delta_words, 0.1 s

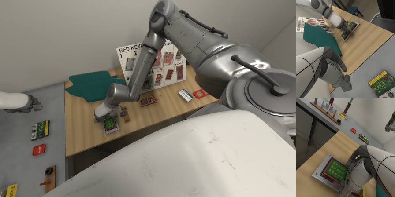R -227 619 213, 0 100 0, -94 0 -34, 30, tips 14 19 122, 16 81 124, 7 48 76, -11 44 68. L -540 486 213, -30 94 16, -91 -24 -33, 2, tips 17 -37 122, 19 -64 124, 7 -47 81, -11 -43 71. Base. Head -29 60. Camera 1443, 0 87 50, 100 0 0

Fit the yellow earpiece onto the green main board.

R up 3 close 1t500501500i500500500m500499503r501499503 L right 0 tipaway 0 open 1t500499500i500500500m500500500r500500500
